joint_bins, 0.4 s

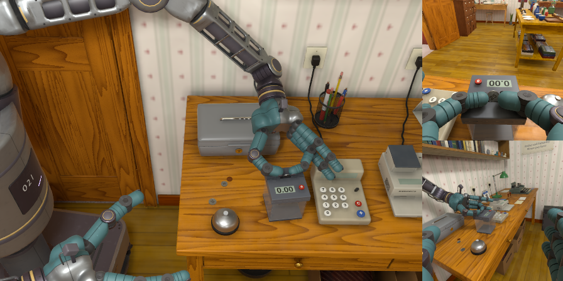R joints 59 42 16 135 97 63 -98, 611 -226 253, 79 61 -7, 60 -79 -9, 202, tips 0 -119 232, 37 116 235, 0 116 235, -37 116 235. L joints 17 71 -5 58 63 69 -41, 910 102 133, 26 -91 -34, -96 -27 0, 15, tips 0 24 208, 37 -137 227, 0 -20 211, -37 -138 226. Torso joints 91. Camera 806 -709 1134, -10 67 -74, 99 15 1

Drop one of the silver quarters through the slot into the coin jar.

128 128 128 128 128 128 128 255 128 128 128 128 128 128 128 128 128 128 128 128 129 129 129 127 128 129 128 23 128 132 129 128 128 128 128 123 130 128 128 128 128
